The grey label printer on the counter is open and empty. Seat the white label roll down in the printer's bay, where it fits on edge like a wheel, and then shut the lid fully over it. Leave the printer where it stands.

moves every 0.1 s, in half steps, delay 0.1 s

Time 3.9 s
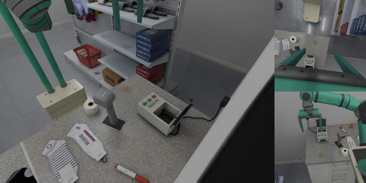C544 R491559425500600500570500571128e422519364

hold
R490506492504506499500
R471516480509514497500
R447528461518526496500
R430538451525536494500
R416544441530542493500
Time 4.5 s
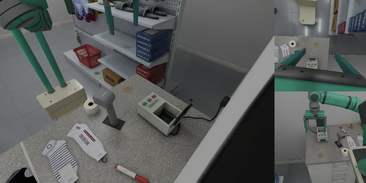C544 R483563420503600509579492560128e414524357

R413546437532544492500
R412546435532546492500
R414546436532546494500
R414546436532544494500
R415546434532544494500
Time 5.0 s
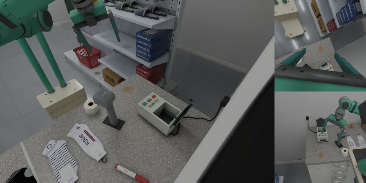C544 R460576403520593532595473518128e372548341

R415548434532546494500
R418552435532546494500
R422560436530544493500e348618565
R425568439530544493500e361618582
R430576443530546493500
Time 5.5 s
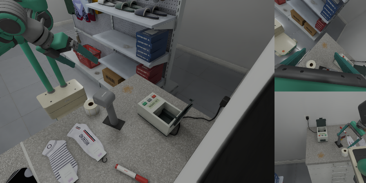C544 R437592384546577545588468465128e321586354

R436582445530546493500
R442588447530544493500
R446594448529542495500
R449594451529542495500
R450592454527542494497
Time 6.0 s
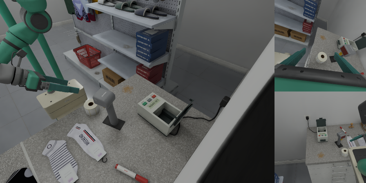C544 R423613371567561542566477429128e302613380

R465586461525540496500
R487578470525536496494
R515564486522534497500
R540548501520530498496
R548534508515524499500
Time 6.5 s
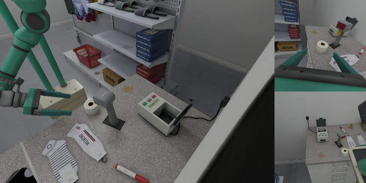C544 R419633364583548529536494407115e300635408

R540524507511516497500
R524514504504510499500
R510506501502504501500
hold
hold
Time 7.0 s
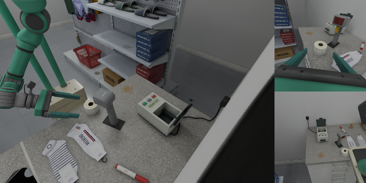C544 R426638365586545523526500404115e305642415

R502500501500500500497
R515506505
R533514509500500500493
R546522513
R552524515500500500490
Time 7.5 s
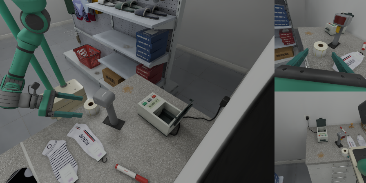C544 R432641367586545524526500404105e308644414

R550524515
R544522513500500500494
R535516509
R523512508
R511508504
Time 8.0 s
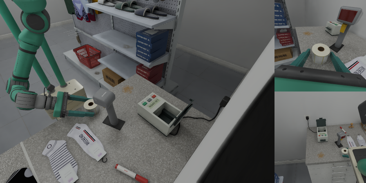C544 R442645370586545524527500404089e313647413

hold
hold
R501498498500500500478
hold
hold
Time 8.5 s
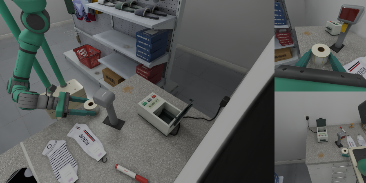C544 R443646370586545524526500404071e313647413

hold
R500500500498500499494
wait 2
R502476501499500502500
R502450501498498506500e498482461
R501420503497498508500
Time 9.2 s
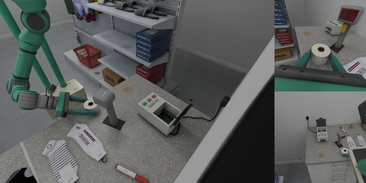C544 R443644370586546523526500404071e313646412

R501398503497498508500
R501384503497496509500
R504382501497496509500
R504380501497496508500
R503382503497496508500
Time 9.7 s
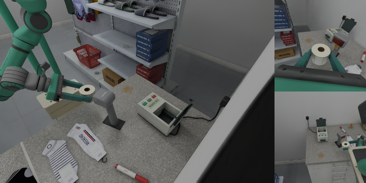C544 R444615371579556524530500404071e311624382

R507394504496496511500
R513410506493494515500
R522438511489492522500
R530466518486490529500
R542494527481486538500
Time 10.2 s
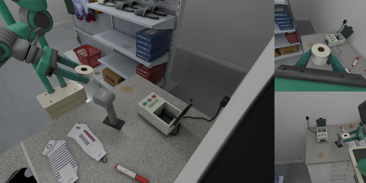C544 R446593372570567524534498406071e315598361

R549512531475484542500
R554522533474484546500
R553522532473484548500
R553520530473482550500
R551520530472482547500
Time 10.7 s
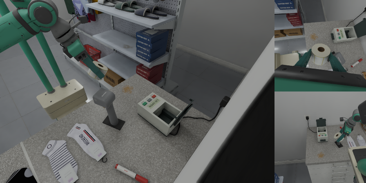C544 R460596381530595513550496413071e357555341

R550530527472484547500
R544544525472484546500
R537566521474486540500e649454533
R527584515477488532500e623466537
R518592508481490525500
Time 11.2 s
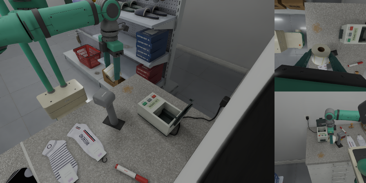C544 R471607387492599492562499422071e393540345

R513592506484490518500
R507594504486492516500
R507594504487494515500
R508586503487494513500
R506574502488494511500
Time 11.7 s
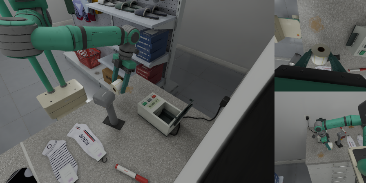C544 R474634389473593475569500427071e418547354

R503554503491494508500
R502536501494496506500
R500518500
R500510500499500502536
hold
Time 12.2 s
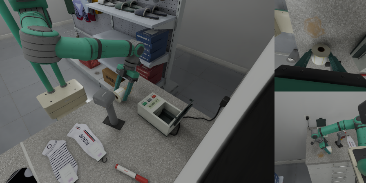C544 R475645389468589468571500430071e424552357

hold
hold
hold
hold
R504490501500518494500
R507482504500538487500
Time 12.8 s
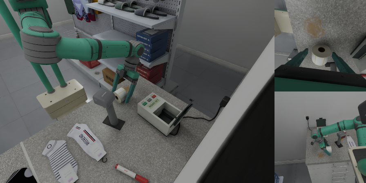C544 R475646389468589468570500429107e424552357

R507480504499550483500
R505484504500554481500
R503486503500556481500
R502488501500558481497
R502492501500558481500e459510478
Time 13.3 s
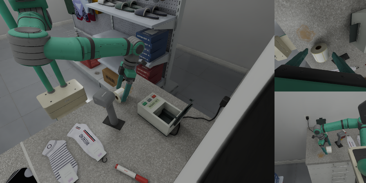C544 R477641390471594483529491405107e418551353

R502492501500558481500
R502494501500556481497
R500496500501556479492
R498498499501556479500
R498500499500558481494
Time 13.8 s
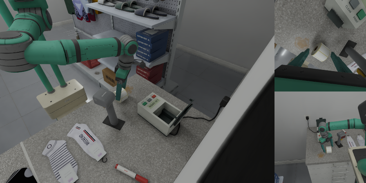C544 R477639390484599495475491404096e406553348

R500500500502556482500
R500500500502554482497
R498500499501544485500
R498500499499532489500
R501500498500518494500
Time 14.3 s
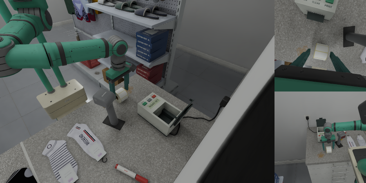C544 R477639390498600500433499426087e395555344

hold
hold
hold
R500500500500500500461
hold
hold
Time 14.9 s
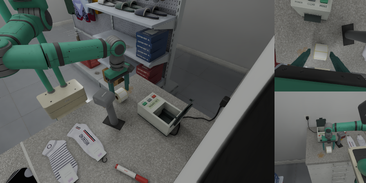C544 R477639390500600500429500429073e393555343

hold
R501488498
R504470495498498499494
R514444490
R527420482497500497500
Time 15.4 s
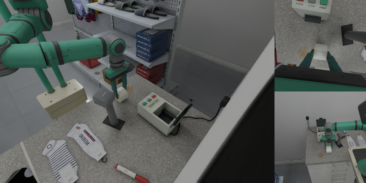C544 R477635389500600499430500429054e393552344

R540408473496500494500e512454508
R549410468494500494500
R563424458494500494500
R577442447492500493500
R587462441492500491500
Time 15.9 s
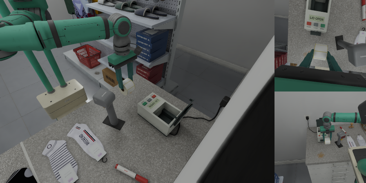C544 R490614380505600495430500429054e399541347

R593482436491500491500
R596494433491500491500
R598500434492500491500
R595504435492500491500
R590508437490500492500
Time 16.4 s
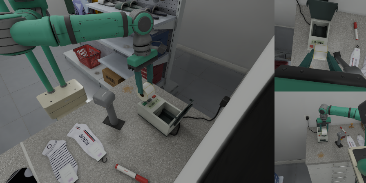C544 R515610364512599489430500429054e414541352

R582510443490500492500
R568516453494500494500
R549522466496500494500
R530524478
R517516487497500497500
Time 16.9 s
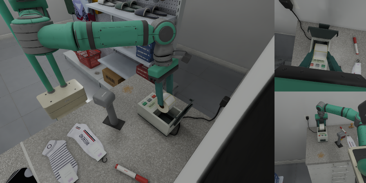C544 R532613352516598484430500429054e424545358

R508508494
hold
hold
hold
R500520500
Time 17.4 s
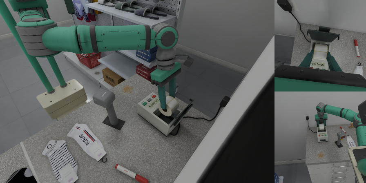C544 R534616350517597483430500429054e425546358

R500542500
R501558498
R501558498
R500556500
R500546500
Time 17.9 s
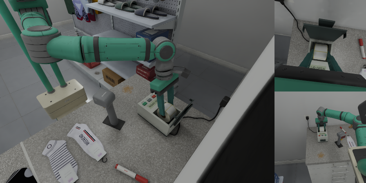C544 R534629350517597483430500429054e426553358

R498538499
R500528500
R500518500
R500510500500500500510
hold
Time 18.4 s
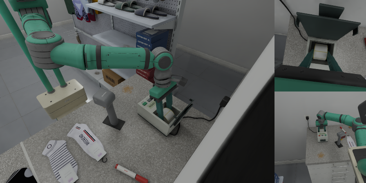C544 R534637350517597483430500429059e426557358

R500500500
hold
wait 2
R497480503
R494458506
R497438503499500497500
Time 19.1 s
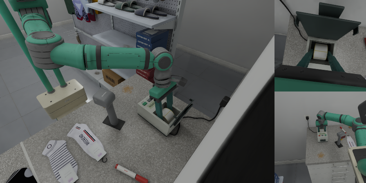C544 R534635350517597483430500429064e426556357

R503426499497500497500
R516416482495500496500
R532410468492500493500
R540408461491500491500
R543410460491500491500
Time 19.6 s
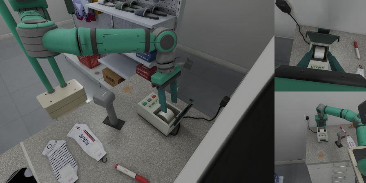C544 R537615347521596479430500429064e425546358

R545430454492500491500
R547450453494500494500
R547476453
R543496460
R532524468
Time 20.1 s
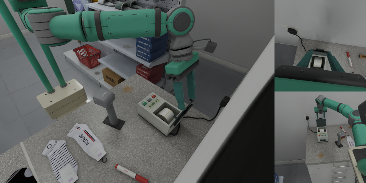C544 R549599336526593474430500429064e434540366

R520538479
R512540489
R503530497
R487516515
R466508531
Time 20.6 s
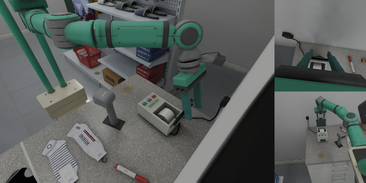C544 R554607331526593474430500429064e441546370

R451504547e439494450
R441514558
R441526558
R446536554
R455552546
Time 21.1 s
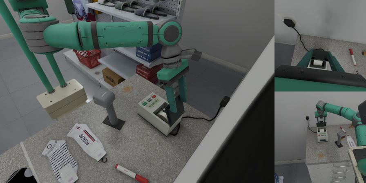C544 R542610343527592473430500429064e426544359

R462560538
R475560525
R485550514
R494538506
R499528502
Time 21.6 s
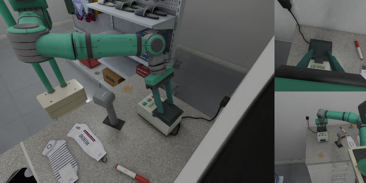C544 R533624351527593473430500429064e419550354

R499526502
hold
hold
R499504502
R499484502502500501510
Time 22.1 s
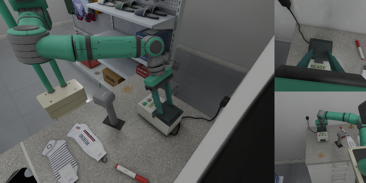C544 R533625351527592473430500429064e419550354

R496450505
R491424509500500500528
R482416517
R475420523499500502518
R475430523
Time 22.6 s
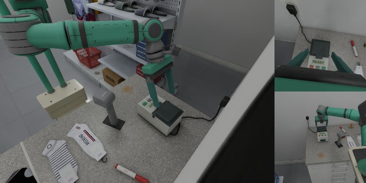C544 R530609354527593473430500429116e417543354

R480444521502500501508
R485462514
R491472509500500500500
R494486504
hold
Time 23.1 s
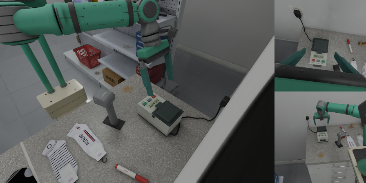C544 R526598359527593473430500429128e413534353

hold
hold
hold
hold
hold
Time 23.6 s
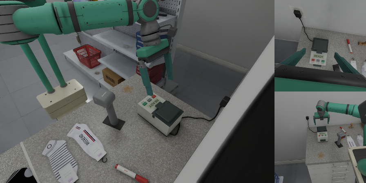C544 R526598359527593474430500429128e413534353

hold
hold
hold
hold
hold
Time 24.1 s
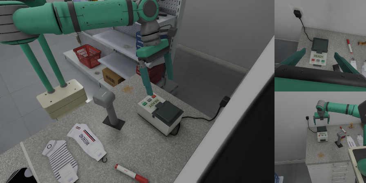C544 R526598359527593474430500429128e413534354

done
